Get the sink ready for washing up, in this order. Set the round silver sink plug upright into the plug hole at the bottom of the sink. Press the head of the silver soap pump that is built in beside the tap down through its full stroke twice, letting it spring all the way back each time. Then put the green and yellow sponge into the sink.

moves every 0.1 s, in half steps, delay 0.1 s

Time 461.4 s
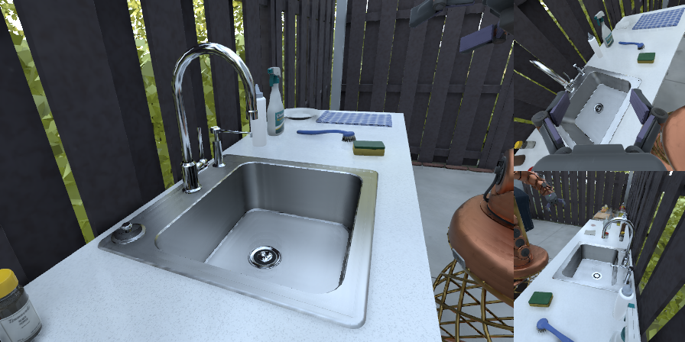C524 R569500369463540584590537522096e637451346

hold
R494502500500498500500
R484508499500496497500e498504493
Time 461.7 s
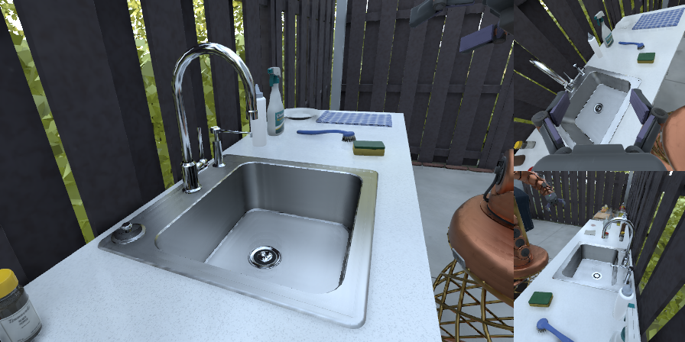C524 R569500369463540584590537522096e637451346

R465516501500490494500e495510488
R445526499500484492500e483510493
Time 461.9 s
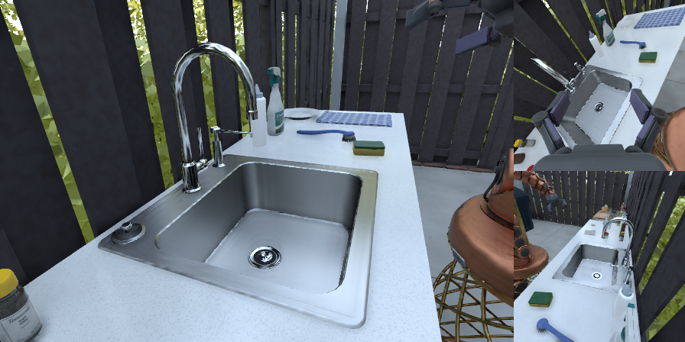C524 R567501369462540583590536524096e636452346

R425536500498476487500
R409544500499472486500
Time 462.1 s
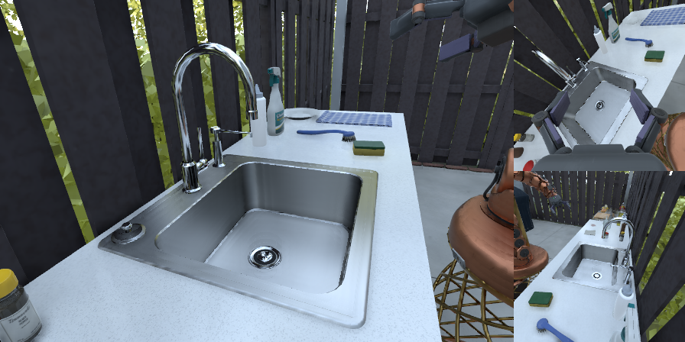C524 R560504369458542581590533529096e634453344

R401548497498468485500
R398548495498466485500
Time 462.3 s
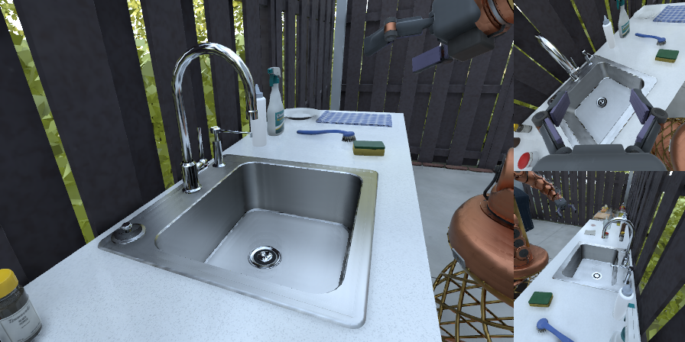C524 R550509369453544577588528538096e628454345

R399548496496466486500
R399548496496466486500
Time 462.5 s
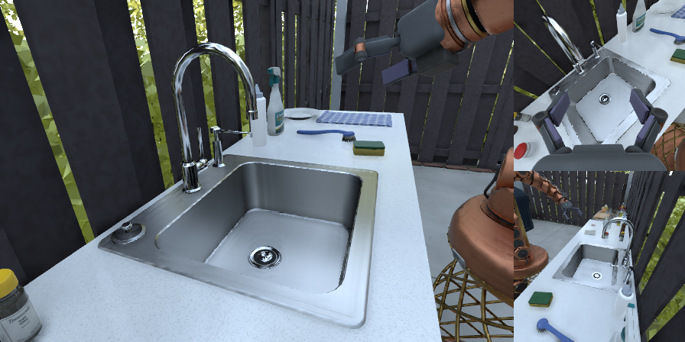C524 R539514369448548571585523547096e621455346

R401548497496466486500
R401552497496466486491
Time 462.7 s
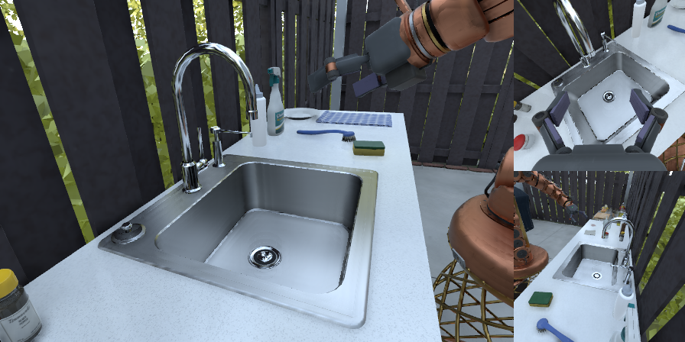C524 R528519368443551565581518556096e614457347

R401552495498466487500
R401552495498468487482
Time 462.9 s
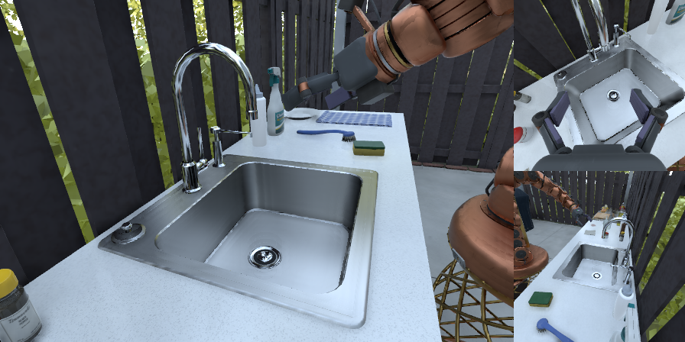C524 R518525368440555558575514564095e606458349

R404554497498468487500e423524533
R404556497499468489482e421528534
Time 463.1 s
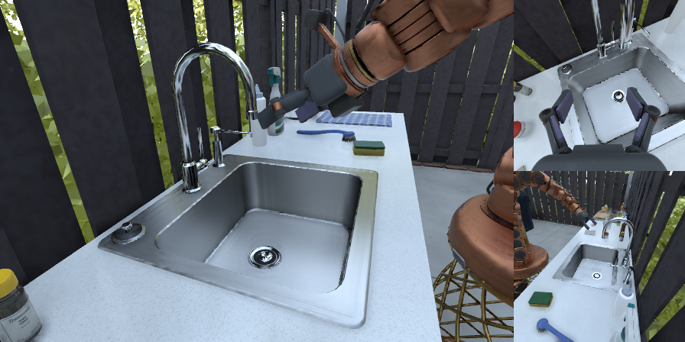C524 R507530368437558552569511572082e597461351

R405554496498468490500
R402556496498470490487
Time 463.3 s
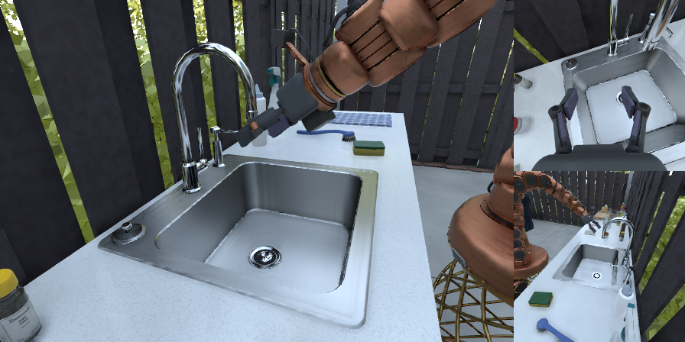C524 R497536367435561545561507579069e588464354

R403556494500470492500
R405558496500470492485
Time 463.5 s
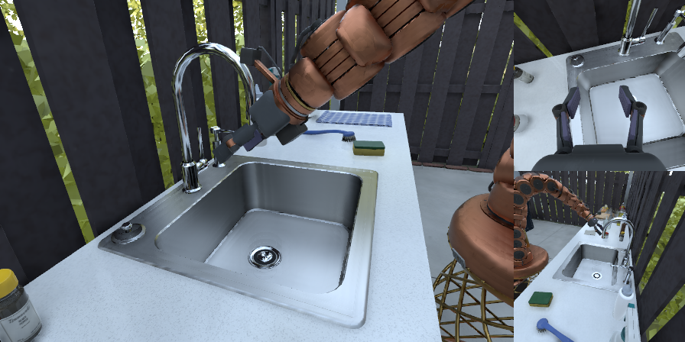C524 R487542367434564538554505584062e579468357

R403554494500470492500
R405556498500470492487
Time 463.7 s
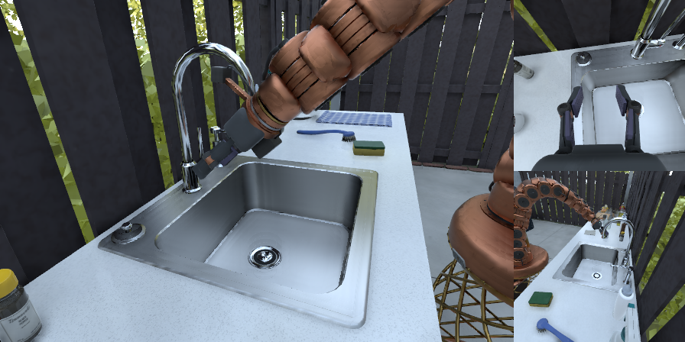C524 R477548366433567532545503589052e570473360

R404554500500474494500
R405556504500480497494
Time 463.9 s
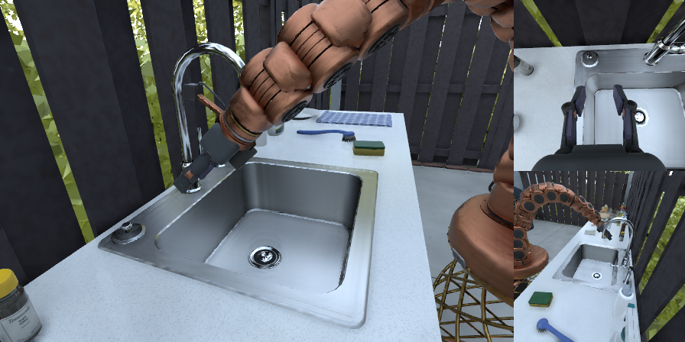C524 R467555366434571525537501593044e561479364

R407552508500484500500
R410548514500488500500
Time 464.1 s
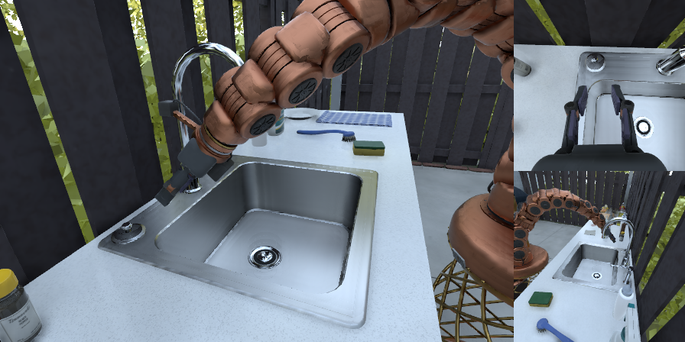C524 R457561367434572521531500595041e553486366

R423540517
R439528515502498504500
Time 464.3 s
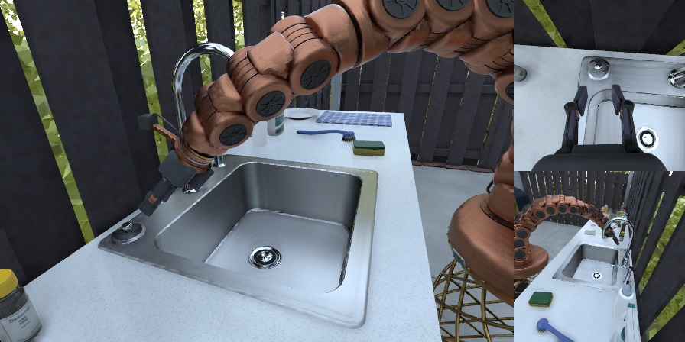C524 R448566368434573518527500596041e546494366

R460520512
R476514508
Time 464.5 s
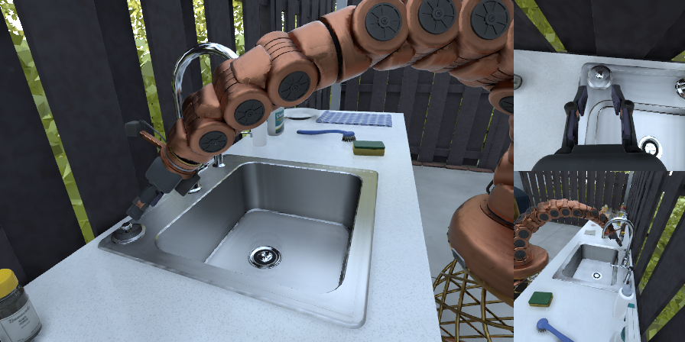C524 R442568370434573518527500596041e541500364

R489506506
hold
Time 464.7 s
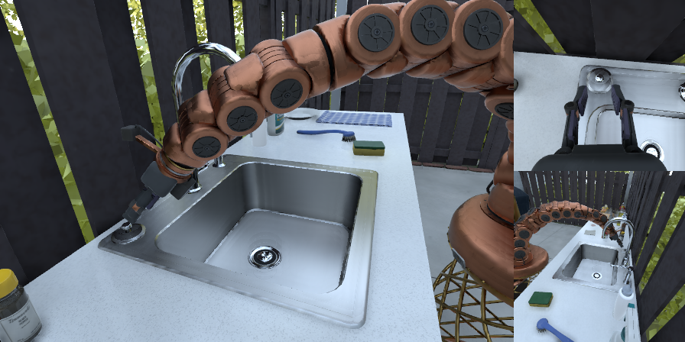C524 R441570370434573518527500596041e539502364

hold
R499500499
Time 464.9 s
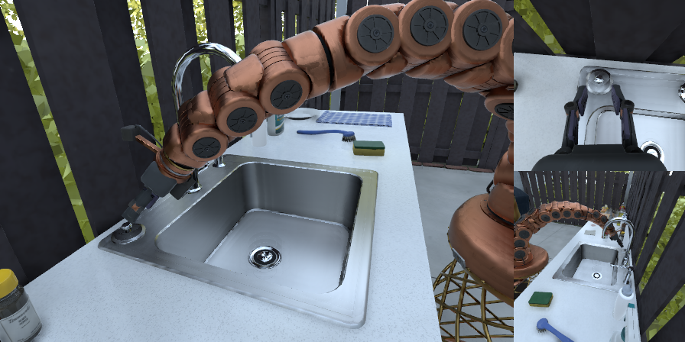C524 R440570370433572518527500596041e539503364

hold
hold
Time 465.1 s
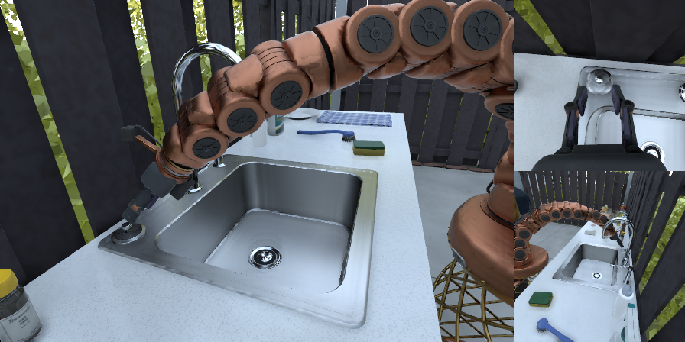C524 R440570370433572518527500596041e538503364

R493502502
R483508507
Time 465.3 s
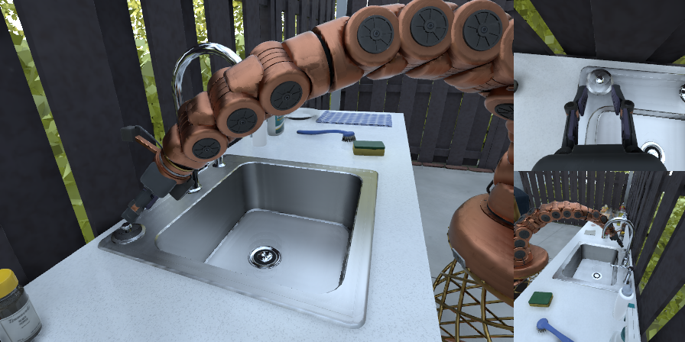C524 R440570370433572518527500596041e538503363

R469520510
R462530512
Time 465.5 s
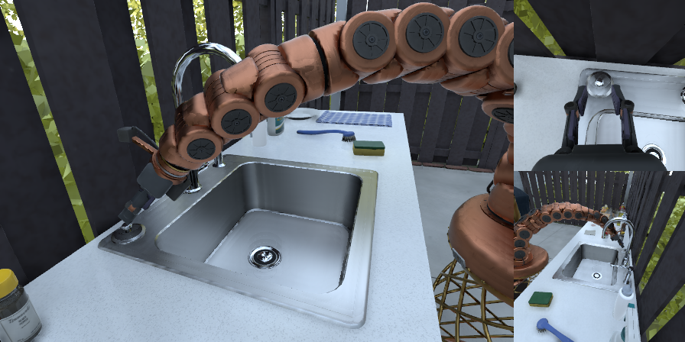C524 R438571371433572518527500596041e537504363

R464540511
R472538507
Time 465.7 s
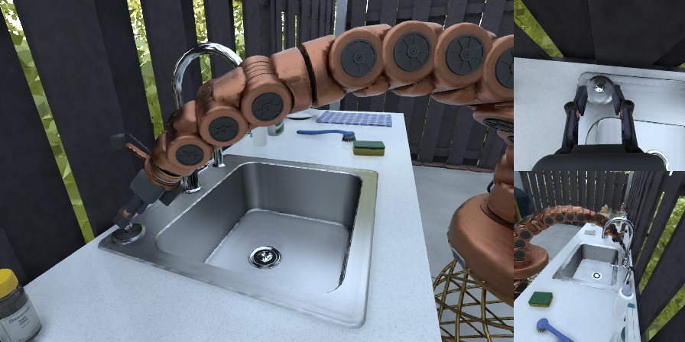C524 R433575372434572518527500596041e534509362

R485536505
R493522502
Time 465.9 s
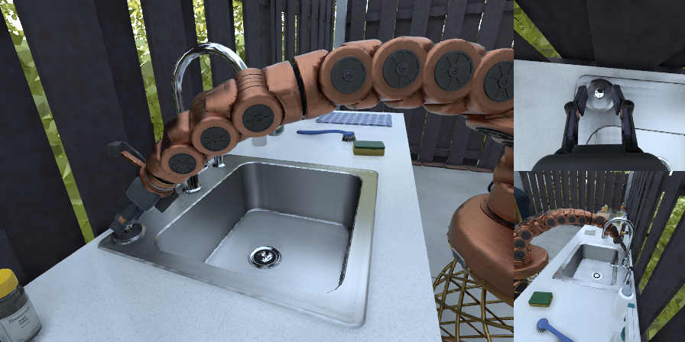C524 R431579373434573518527500596041e531513362

hold
R499504501
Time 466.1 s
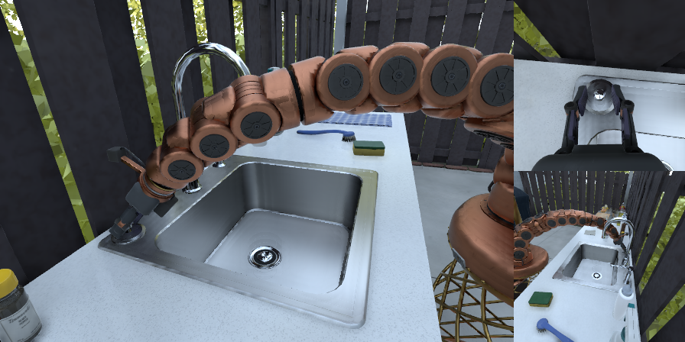C524 R431580373433572518527500596041e530515362

hold
R500500500500500500460
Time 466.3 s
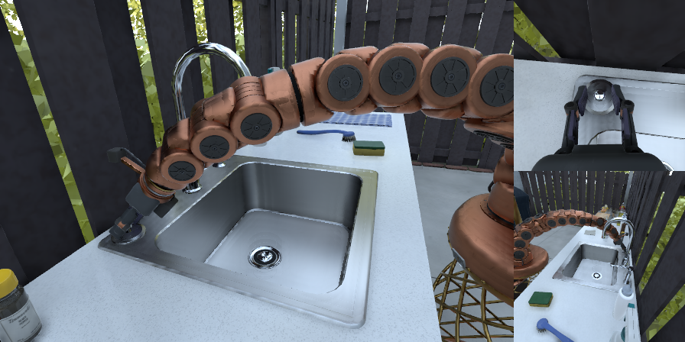C524 R430581373433572518527500596041e530516362

R501500501
hold
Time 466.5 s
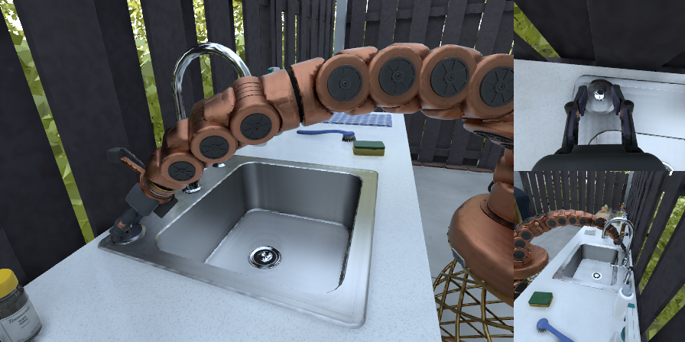C524 R430581373433572518527500596038e530516362

hold
hold
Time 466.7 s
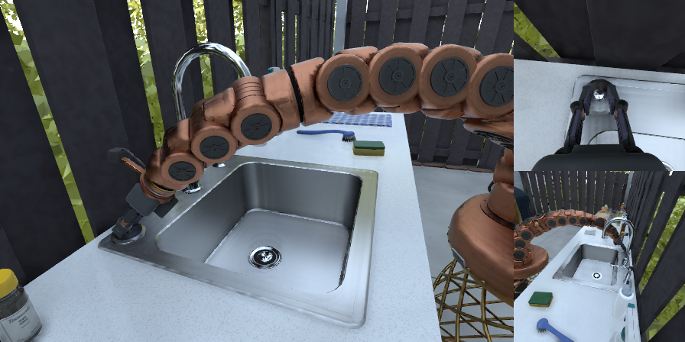C524 R430581373433572518527500596023e530516362

hold
hold
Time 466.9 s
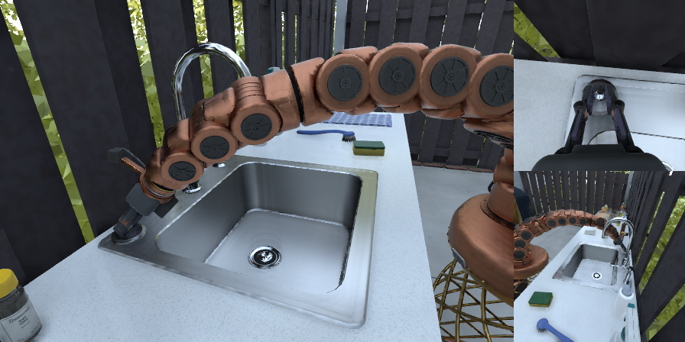C524 R430581373433572518527500596019e530516362

hold
hold
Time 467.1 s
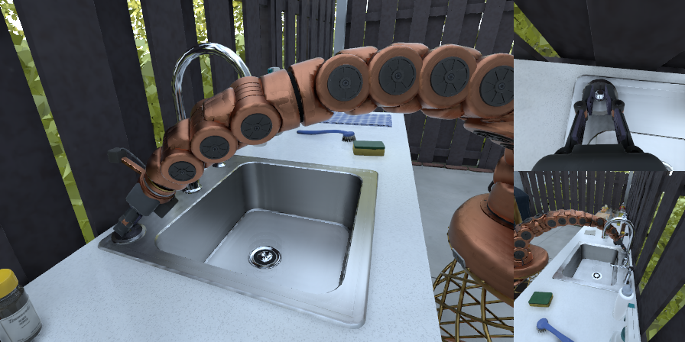C524 R430581373433572518527500596019e530516362

hold
R500488500
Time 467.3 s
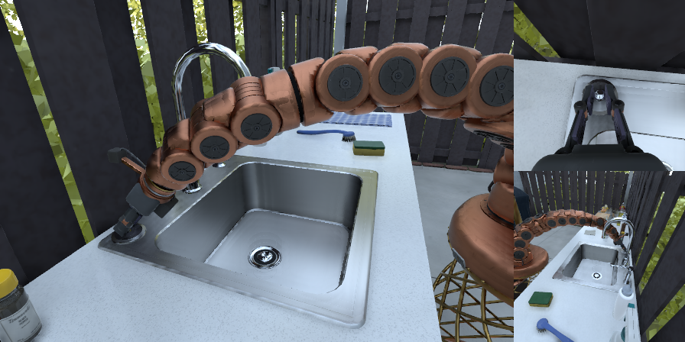C524 R430581373433572518527500596019e530516362

R503474500e504490496
R511456502
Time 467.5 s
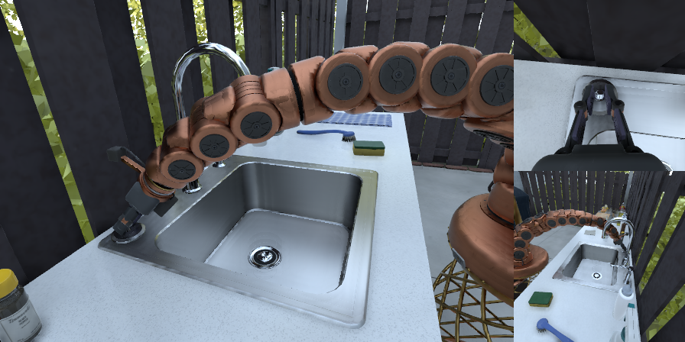C524 R430579373433572518527500596019e530515362

R522446506500502500500
R546448514500504497500
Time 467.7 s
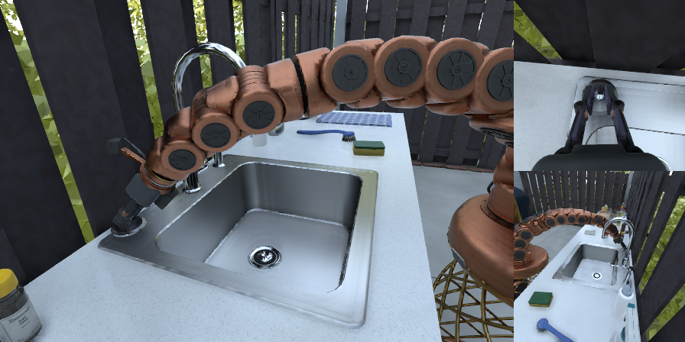C524 R432574373433572518527500596019e531513362

R570462517500506494500
R586474520500506494500
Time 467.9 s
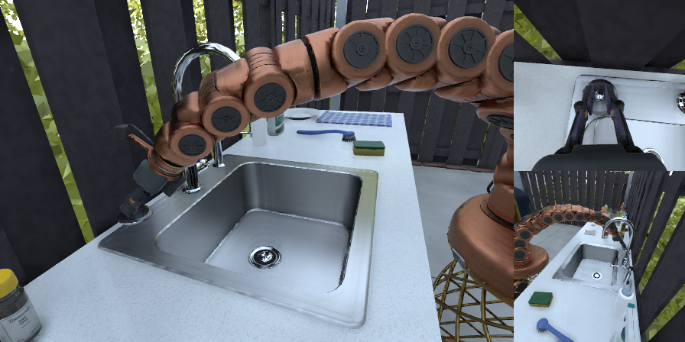C524 R437570375434572520528500596019e535507364

R594486524498508493500
R597502530498508493500
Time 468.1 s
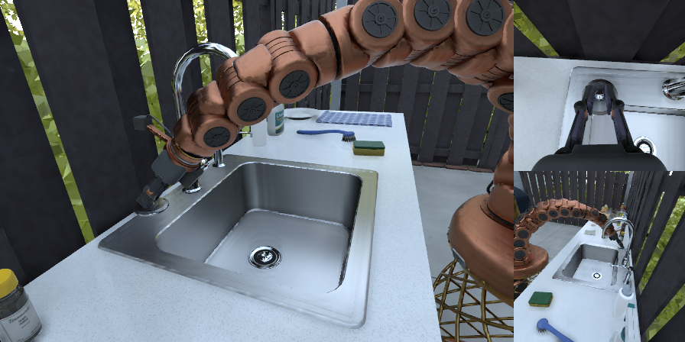C524 R447567377434572521531500595019e541499368

R594520533498508493500e553470561
R589540536497506492500e545488558
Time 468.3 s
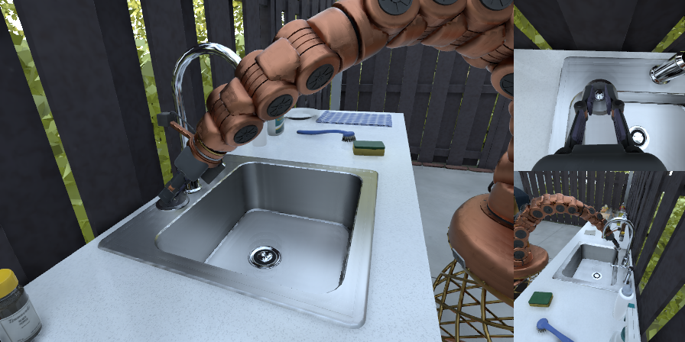C524 R457567380435573523534500594019e548493373

R584560535497506495500e533500548
R580572539498506496500
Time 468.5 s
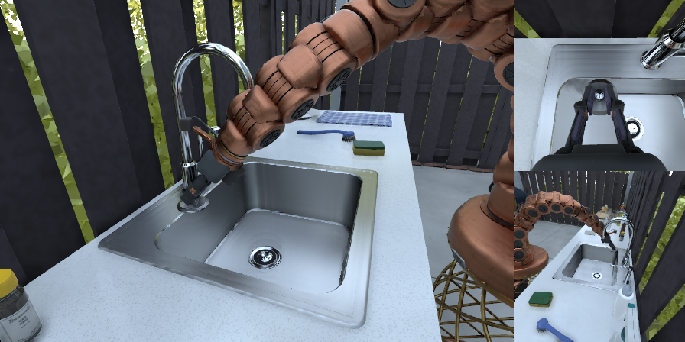C524 R465572384437574524536500593019e553491379

R579582538498504496500
R579582541500506494500
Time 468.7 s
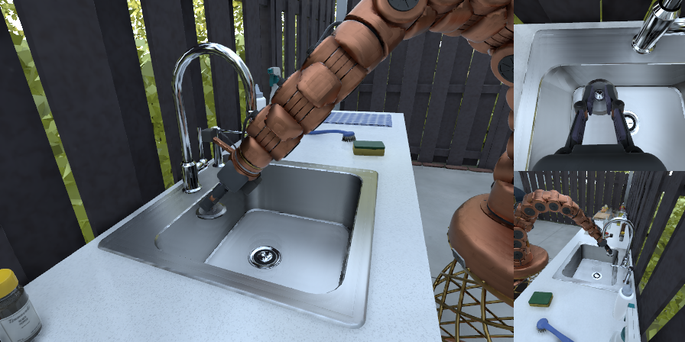C524 R473579388437574525537500593019e555491383

R580580542500506494500e515532546
R579580541498506496500e518544564
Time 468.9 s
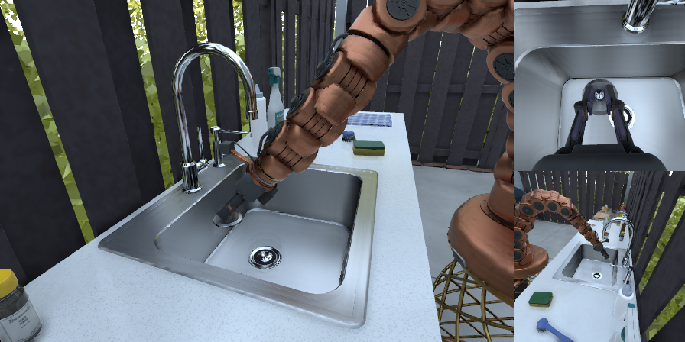C524 R481587392438574526539500592019e557493385

R579582538498506496500e518556570
R573584533498506496500e515564564
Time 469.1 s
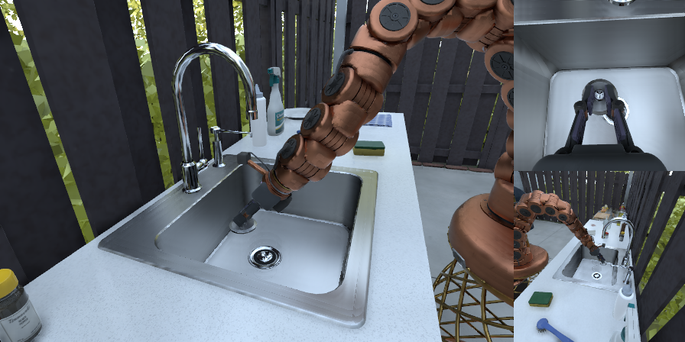C524 R490596396439574527540500592019e559498392

R555586528500506497500e506574556
R541586520
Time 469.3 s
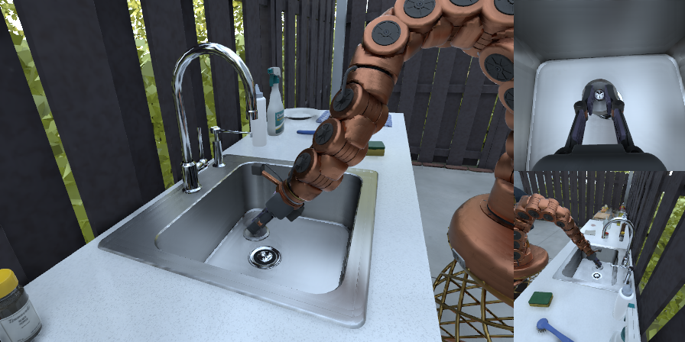C524 R497604399440575527542501591019e561505400

R523572510
R512552505
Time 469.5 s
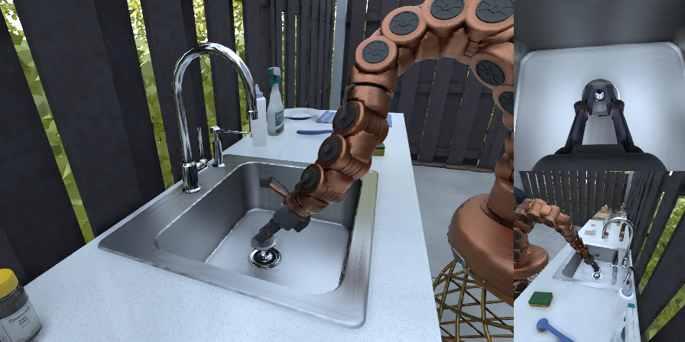C524 R500613401440575528543500590019e561513405

R504532501
R503520500
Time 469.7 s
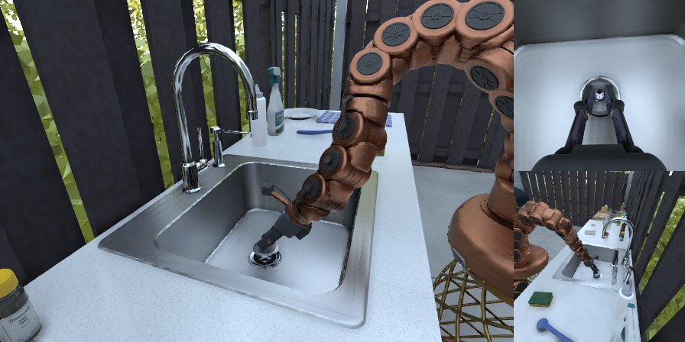C524 R501618401441575529543500590019e560518406

hold
hold
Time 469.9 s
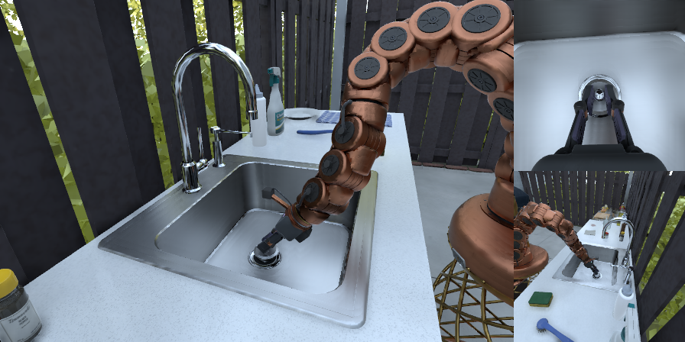C524 R501619401441575529543500590019e559520406

hold
R496508502
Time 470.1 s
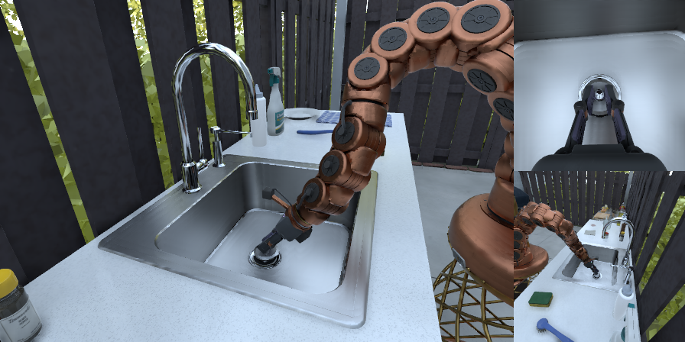C524 R501619401441575528543500590019e559520406

R495514503
R495518503
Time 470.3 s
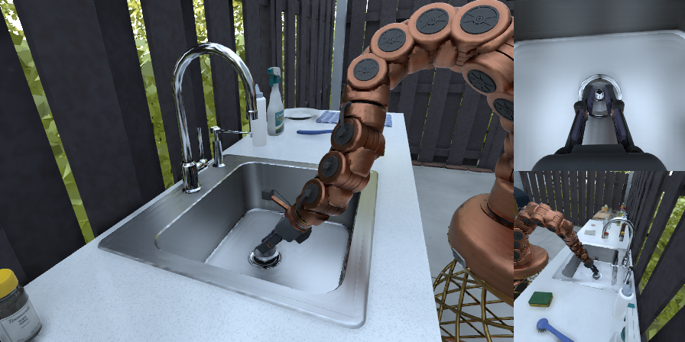C524 R501621401441576528543500590019e559521406

R496516502
R497514500
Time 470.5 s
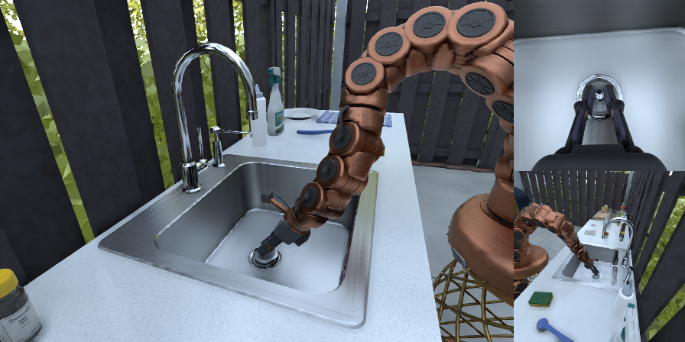C524 R500623402441576528543500590019e558522406

R500510500500500500520
R500506500
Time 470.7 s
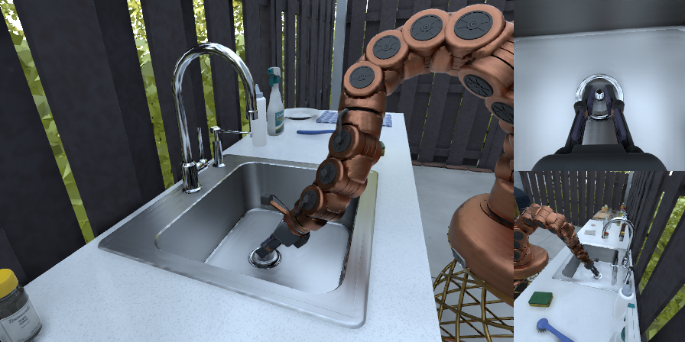C524 R500624402441575529543500590019e557524406

hold
hold
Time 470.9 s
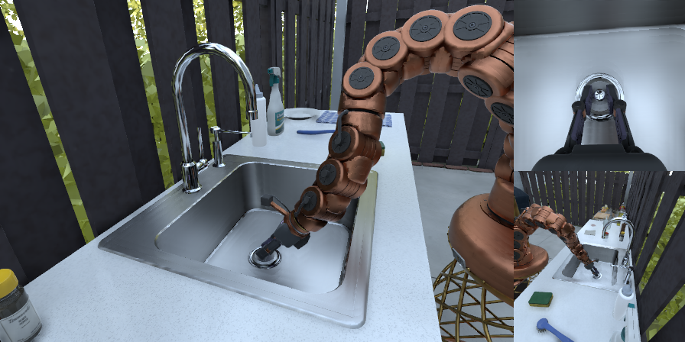C524 R500624402441575528543500590027e557524406

hold
hold
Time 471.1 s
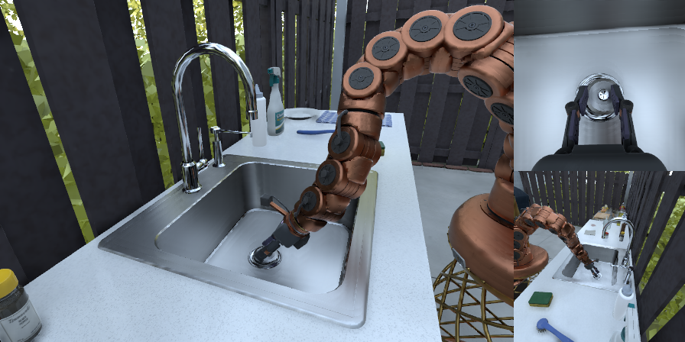C524 R500624402441575528543500590039e557524406

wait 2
R500490500
R500476500
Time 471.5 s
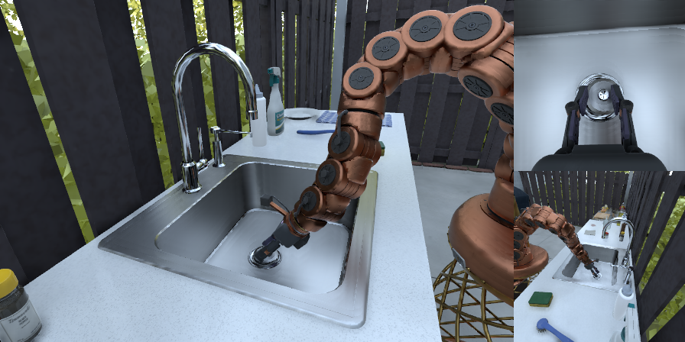C524 R500624402441575528543500590039e557524406

R500452503e519460503
R500432508
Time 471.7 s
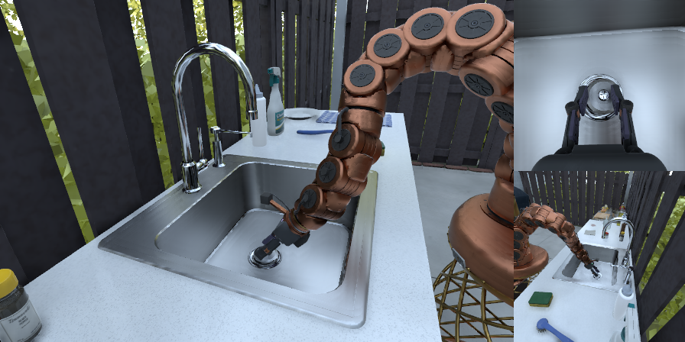C524 R500622402441576528543500590039e558522406

R504416525502500504500
R507408541503498505500
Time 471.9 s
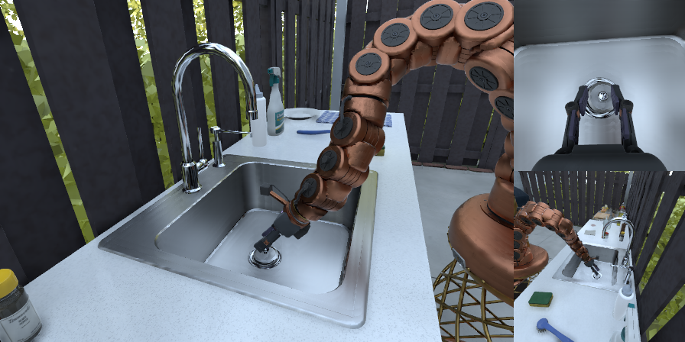C524 R500615402441575528543500590039e560516406

R510404555503498508500
R512408559503498508500e560432535
